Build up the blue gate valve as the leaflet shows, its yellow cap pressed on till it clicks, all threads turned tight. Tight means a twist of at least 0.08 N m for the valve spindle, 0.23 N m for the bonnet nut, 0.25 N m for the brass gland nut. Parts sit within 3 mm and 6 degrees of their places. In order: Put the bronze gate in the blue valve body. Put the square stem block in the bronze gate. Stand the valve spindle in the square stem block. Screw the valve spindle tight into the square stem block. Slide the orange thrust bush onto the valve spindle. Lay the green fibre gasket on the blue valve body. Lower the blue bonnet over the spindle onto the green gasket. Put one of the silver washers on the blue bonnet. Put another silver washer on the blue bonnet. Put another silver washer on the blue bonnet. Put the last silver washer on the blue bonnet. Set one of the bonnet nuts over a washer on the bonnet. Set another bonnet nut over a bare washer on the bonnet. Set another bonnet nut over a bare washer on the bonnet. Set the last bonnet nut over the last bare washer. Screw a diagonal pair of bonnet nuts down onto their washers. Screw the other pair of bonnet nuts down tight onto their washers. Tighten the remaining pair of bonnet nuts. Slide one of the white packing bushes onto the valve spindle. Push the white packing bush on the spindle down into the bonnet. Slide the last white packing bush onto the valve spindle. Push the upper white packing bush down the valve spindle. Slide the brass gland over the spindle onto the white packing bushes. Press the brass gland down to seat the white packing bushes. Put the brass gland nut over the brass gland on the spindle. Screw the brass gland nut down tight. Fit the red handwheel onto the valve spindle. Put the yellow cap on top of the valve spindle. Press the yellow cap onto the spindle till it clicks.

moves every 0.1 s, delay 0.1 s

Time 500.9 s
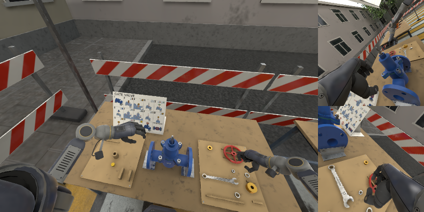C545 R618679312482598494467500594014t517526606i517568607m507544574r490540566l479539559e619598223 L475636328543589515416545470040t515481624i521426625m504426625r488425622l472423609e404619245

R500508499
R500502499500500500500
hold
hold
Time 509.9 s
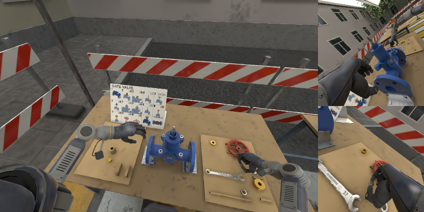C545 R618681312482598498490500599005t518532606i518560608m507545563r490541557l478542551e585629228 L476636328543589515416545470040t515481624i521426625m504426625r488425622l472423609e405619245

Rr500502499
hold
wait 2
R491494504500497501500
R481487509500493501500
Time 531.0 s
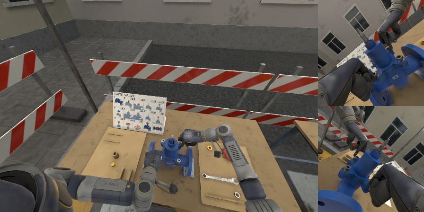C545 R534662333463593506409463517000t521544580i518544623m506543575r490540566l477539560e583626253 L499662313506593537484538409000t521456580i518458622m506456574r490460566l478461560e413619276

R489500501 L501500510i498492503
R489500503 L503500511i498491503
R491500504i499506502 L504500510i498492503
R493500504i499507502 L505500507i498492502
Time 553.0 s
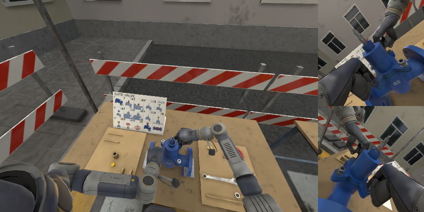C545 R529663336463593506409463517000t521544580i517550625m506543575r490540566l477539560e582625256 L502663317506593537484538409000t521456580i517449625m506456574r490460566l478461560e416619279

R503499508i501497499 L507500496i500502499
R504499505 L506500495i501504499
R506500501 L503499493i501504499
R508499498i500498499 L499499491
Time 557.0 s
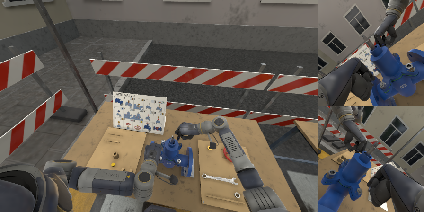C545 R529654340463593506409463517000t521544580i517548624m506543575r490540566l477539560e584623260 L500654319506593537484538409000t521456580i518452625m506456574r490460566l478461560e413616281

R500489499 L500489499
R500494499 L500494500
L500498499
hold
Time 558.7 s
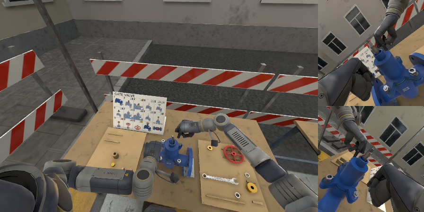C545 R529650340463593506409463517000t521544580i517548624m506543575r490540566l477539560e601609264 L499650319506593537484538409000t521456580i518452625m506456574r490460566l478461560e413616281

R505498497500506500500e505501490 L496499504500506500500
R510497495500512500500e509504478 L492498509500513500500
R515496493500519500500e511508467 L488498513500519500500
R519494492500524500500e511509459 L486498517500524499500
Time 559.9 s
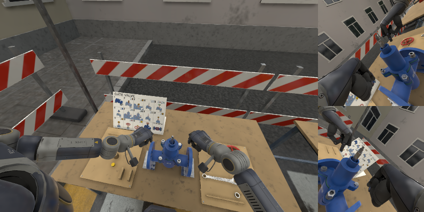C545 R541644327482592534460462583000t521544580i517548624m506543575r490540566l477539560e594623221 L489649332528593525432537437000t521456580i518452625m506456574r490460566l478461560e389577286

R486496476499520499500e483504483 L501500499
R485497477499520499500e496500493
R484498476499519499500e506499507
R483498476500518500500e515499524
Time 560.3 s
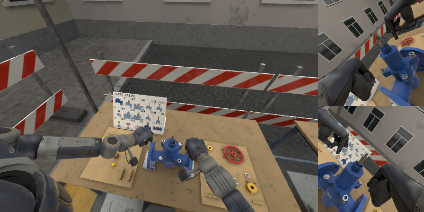C545 R536642318493593537485463591000t521544580i517548624m506543575r490540566l477539560e586626212 L489649333528593525431537438000t521456580i518452625m506456574r490460566l478461560e389576287

R483505477500518500500e517499539
R484519478500518500500e510499546
R488528483500515499500e503500539
R494528491e502499524
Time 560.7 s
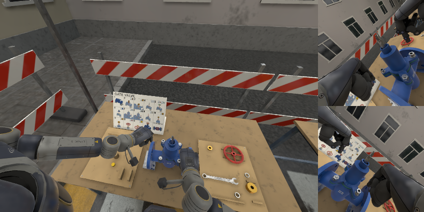C545 R528646308503593537510463592000t521544580i517548624m506543575r490540566l477539560e592626227 L489649333528593525431537437000t521456580i518452625m506456574r490460566l478461560e389576287

R498522496500502500500e504498512
R501513498e504498508
R501505499e502498505
Re501499502
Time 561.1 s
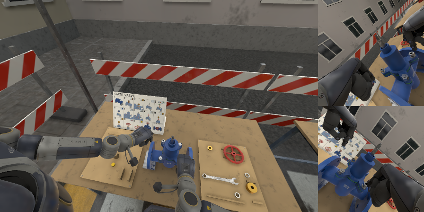C545 R527655306506593537516462591000t521544580i517548624m506543575r490540566l477539560e593625234 L489649333528593525431537437000t521456580i518452625m506456574r490460566l478461560e389576287

R500501499
hold
hold
hold
Le498507494
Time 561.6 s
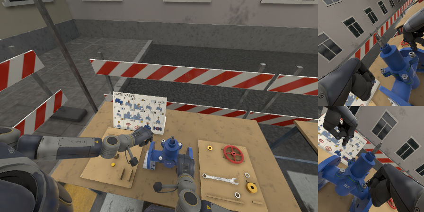C545 R527656306506593537516463591000t521544580i517548624m506543575r490540566l477539560e594624235 L489649333528593525431537437000t521456580i518452625m506456574r490460566l478461560e389576287

Le497514488
Le497517485
Le497518484
Le498518484
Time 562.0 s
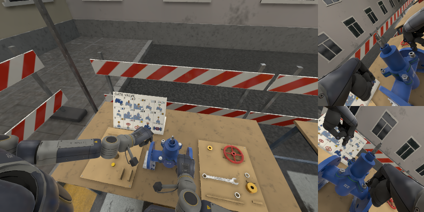C545 R527656306506593537516463591000t521544580i517548624m506543575r490540566l477539560e594624235 L489649332528593525431537437000t521456580i518452625m506456574r490460566l478461560e388581282

Le500517485
R500499499 Le501517485
Le501518484
Le502518484
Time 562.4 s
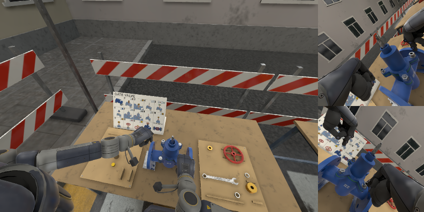C545 R527656306506593537516463591000t521544580i517548624m506543575r490540566l477539560e594625235 L489649333528593525432537437000t521456580i518452625m506456574r490460566l478461560e387589275

Le503518484
Le505519483
Le507521481
Le509522480
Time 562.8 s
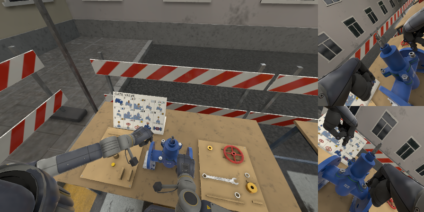C545 R527656306506593537516463591000t521544580i517548624m506543575r490540566l477539560e594625235 L489649333528593525432537437000t521456580i518452625m506456574r490460566l478461560e389597268

Le511523479
Le515525477
Le519527475
Le524529474
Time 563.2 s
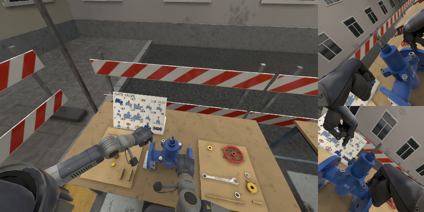C545 R527656306506593537516463591000t521544580i517548624m506543575r490540566l477539560e594625235 L489649333528593525432537437000t521456580i518452625m506456574r490460566l478461560e394608258

Le529530473
Le535529473
Le538526476
Le525516486
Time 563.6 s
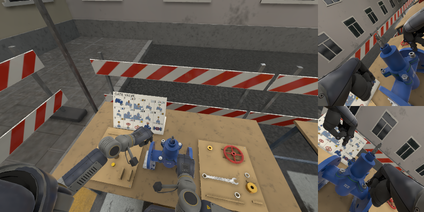C545 R527656306506593537516463591000t521544580i517548624m506543575r490540566l477539560e594625235 L489649333528593525432537437000t521456580i518452625m506456574r490460566l478461560e407621246

hold
hold
L502500501500506500500e490494513
L505501504500513500500
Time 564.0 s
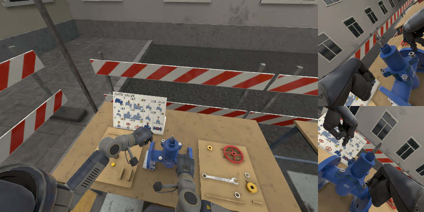C545 R527656306506593537516463591000t521544580i517548624m506543575r490540566l477539560e593625235 L489649333528593525431537438000t521456580i518452625m506456574r490460566l478461560e413625242

L508502506500519500500
L511501508500523500500
L512500509501526500500
L513500509501528500500
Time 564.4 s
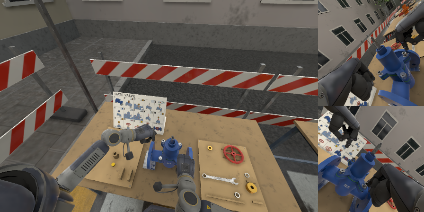C545 R527656306506593537516463591000t521544580i517548624m506543575r490540566l477539560e594625235 L492650335532593518419537454000t521456580i518452625m506456574r490460566l478461560e407620258

L514501509500528499500
L515501509500527499500
L513500508500523499500
L510502505501518500500
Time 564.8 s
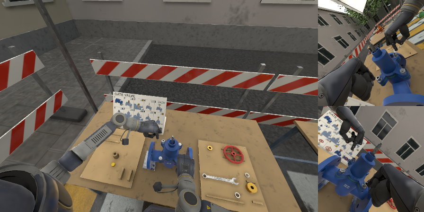C545 R527656306506593537516463591000t521544580i517548624m506543575r490540566l477539560e594625235 L499650339537593501407537497000t521456580i518452625m506456574r490460566l478461560e410614280

L507509502501512500500
L504514501500507500500e509497512
L501512500
L500506499
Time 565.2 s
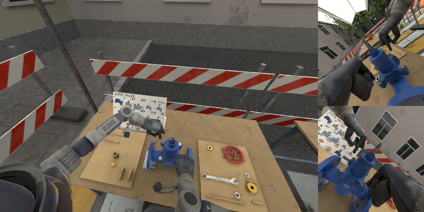C545 R527656306506593537516463591000t521544580i517548624m506543575r490540566l477539560e593625235 L502654341537593494409538516000t521456580i518452625m506456574r490460566l478461560e415611290

L500502499
hold
hold
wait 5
R501504499 L500505499
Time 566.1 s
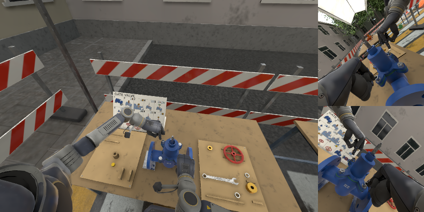C545 R527656306506593537516463591000t521544580i517548624m506543575r490540566l477539560e594625235 L502656341537593494409537516000t521456580i518452625m506456574r490460566l478461560e416611290

R501509499e504497506 L499510499
R501512499e504497509 L500511498
R501511499e503497508 L500511498
R500508499e502498508 L500508499
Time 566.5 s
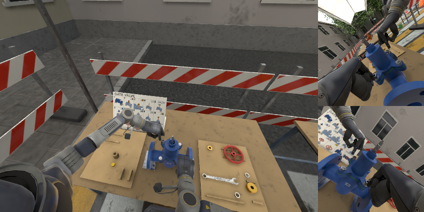C545 R527659306506593537516463591000t521544580i517548624m506543575r490540566l477539560e595624237 L502659341537593494409537516000t521456580i518452625m506456574r490460566l478461560e417612290

R499504500e501498508 L501504500
R498501504e498500507 L505501502
R496500507e494503506 L509499504
R495499506e493504503 L507499505
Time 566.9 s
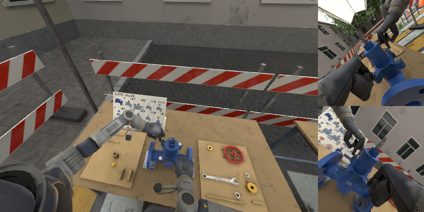C545 R527662307506593537516463591000t521544580i517547624m506543575r490540566l477539560e595623240 L503662342537593493409537516000t521456580i518453624m506456574r490460566l478461560e418613290

R496499504i499504501 L505499504i499496501
R499500505 L507499501i499495502
R501500508 L510500499
R503500509i499504501 L510500497i499496502
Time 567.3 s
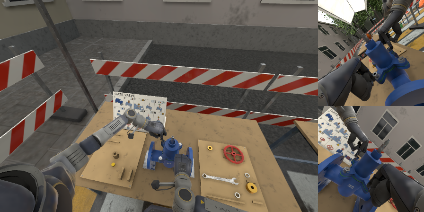C545 R525662309506593537516463591000t521544580i518544623m506543575r490540566l477539560e593624241 L505662344537593494409537516000t521456580i518456623m506456574r490460566l478461560e420612293

R504500509i499505502 L510500495i499497501
R505499508i499505502 L511500494i499495501
R506499506i499506502 L510500494
R507500500i499504501 L502499493i499496501
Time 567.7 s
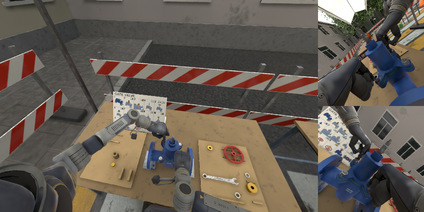C545 R526662313506593537516463591000t521544580i517547624m506543575r490540566l477539560e592625241 L510662343537593494409537516000t521456580i517453624m506456574r490460566l478461560e422613293

R507500495i501500500 L496499491
R507499494i500498499 L495499490i500498501
R508499496i501495499 L496500490e494501495
R507500496 L496500491i500502499
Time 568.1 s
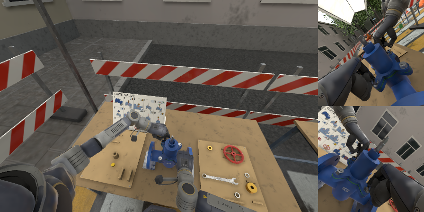C545 R529662313506593537516462591000t521544580i517551626m506543575r490540566l477539560e595623241 L509662340537593494409537516000t521456580i517449625m506456574r490460566l478461560e420614291

R505500495i501495498 L496499493i500503499
R502499493i500497499 L494499497
R499499490 L491499500i501505499
R498500489i500496499 L490499501
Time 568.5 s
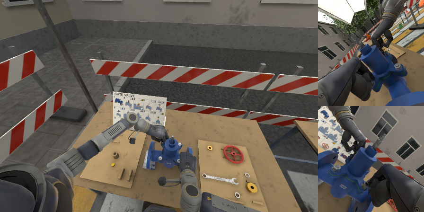C545 R531662311506593537516463591000t521544580i517549625m506543575r490540566l477539560e598621241 L507662337537593494409537516000t521456580i517449625m506456574r490460566l478461560e418614288

R497500489i500497499 L489500502i501505499
R496499490i500496499 L488500504i500504499
R495500492 L491499504
R493500499i500501500 L499499506
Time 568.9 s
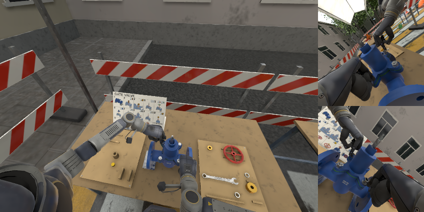C545 R530662307506593537516463591000t521544580i517547624m506543575r490540566l477539560e599620241 L503662338537593494409537516000t521456580i518453624m506456574r490460566l478461560e417614288

R491500505 L507500508i500499500
R491500505 L507500508
R492500503i499505502e492504504 L504499507i500498501
R494499503i499506502e495501508 L503499506i499494502
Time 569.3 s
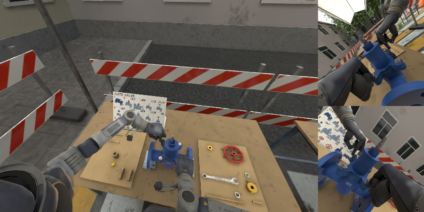C545 R527662308506593537516463591000t521544580i518543622m506543575r490540566l477539560e595623241 L504662341537593493408537516000t521456580i518457623m506456574r490460566l478461560e419613291

R496500503e496501507 L504499505
R499500505i499506502e497501504 L507499501i499496501
R502500507i499507503 L509500498i499497501
R504500508i499508503 L510500496
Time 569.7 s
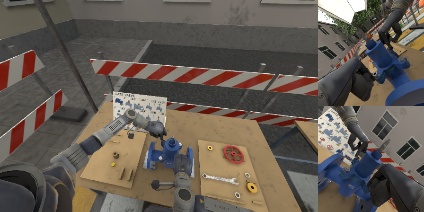C545 R525662309506593537516463591000t521544580i518545623m506543575r490540566l477539560e594623244 L506662344537593494409537516000t521456580i518456623m506456574r490460566l478461560e421613292

R504500508i499505502 L510500496i499496501
R505499509i499502500 L511499494i499495502
R505499507 L510499493e502499502
R506499500i500498499 L503500492i499495502e498499499
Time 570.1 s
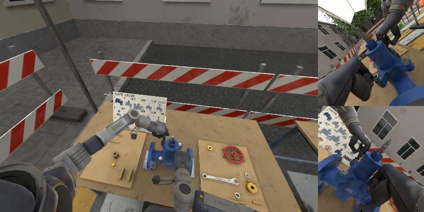C545 R526662313506593537516463591000t521544580i517551625m506543575r490540566l477539560e593624243 L509662343537593494409537516000t521456580i517454624m506456574r490460566l478461560e422613293

R507500494i501496499 L496499491i500498501
R508500494 L495499490i500501500
R508500496 L496500491
R508500496i500498499 L497500492i500504499
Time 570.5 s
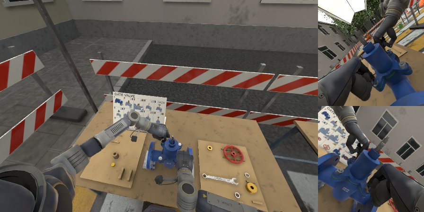C545 R529662313506593537516462591000t521544580i517550625m506543575r490540566l477539560e596622244 L509662340537593494409537516000t521456580i517449626m506456574r490460566l478461560e420614291

R506500495i500498499 L496500493i501504499
R502499492i500497499 L493499496i501505499
R499499490 L491499499i501504499
R497500490i500497499 L490500501
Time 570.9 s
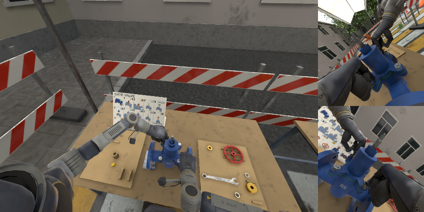C545 R531662311506593537516463591000t521544580i517549625m506543575r490540566l477539560e599620244 L507662337537593494409537516000t521456580i517450625m506456574r490460566l478461560e418615288

R497500491i500497499 L489500502i500505498
R496499490 L489499504i500506498
R495499492i500498499 L491499504
R493500499 L499499506
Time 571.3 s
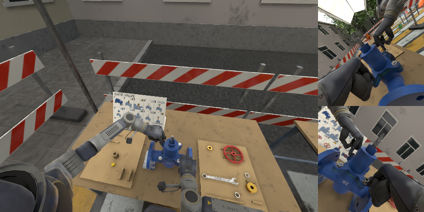C545 R530662307506593537516463591000t521544580i517547624m506543575r490540566l477539560e599619244 L503662338537593494409537516000t521456580i518455624m506456574r490460566l478461560e417615287

R492500505i500501501 L506499508i500498501
R492500505i500501501 L507500508
R492500503i499503501 L504500507
R493499503i499505502 L503500506e503496508
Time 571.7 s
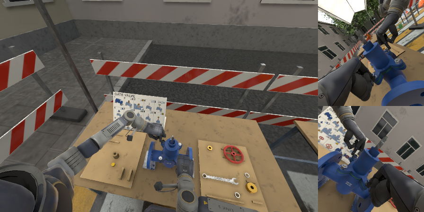C545 R527662308506593537516463591000t521544580i518543623m506543575r490540566l477539560e596622244 L504662342537593493409537516000t521456580i518457623m506456574r490460566l478461560e419614291

R496500503 L504499504i499496501e502496507
R499500505 L507499501
R502500507i499507502 L509500498i499497501
R503499509i499508503 L510500497i499496501
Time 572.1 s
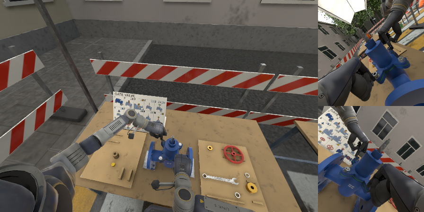C545 R525662309506593537516463591000t521544580i518543623m506543575r490540566l477539560e594623244 L506662344537593494409537516000t521456580i518455624m506456574r490460566l478461560e421612293

R504500509i498510503 L510500496
R505500508 L511499494
R505500506i499505501 L510499494i499495502
R506499501i500498500 L503500492i499495502
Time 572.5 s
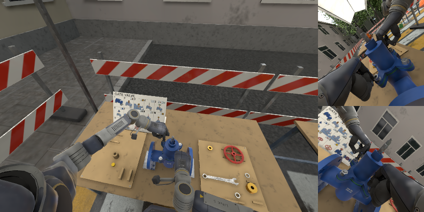C545 R526662313506593537516463591000t521544580i517552625m506543575r490540566l477539560e593624243 L510662343537593494409537516000t521456580i518454624m506456574r490460566l478461560e422613293

R507499495i501495499 L495500491
R508499494 L494499491i500499500
R508500496i500498500 L497499490i500502499
R507500496i500496499 L497500491i501505499
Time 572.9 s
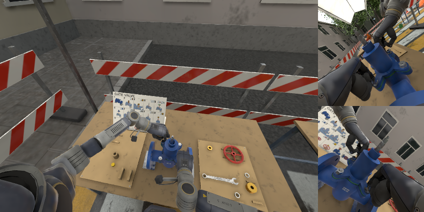C545 R529662313506593537516462591000t521544580i517551626m506543575r490540566l477539560e596622244 L509662340537593494409537516000t521456580i517448626m506456574r490460566l478461560e421614291

R506500495 L496500493i501507498
R503500492 L493499497i501507498
R499499491i500498499 L492499500i500503499e495497500
L494499501
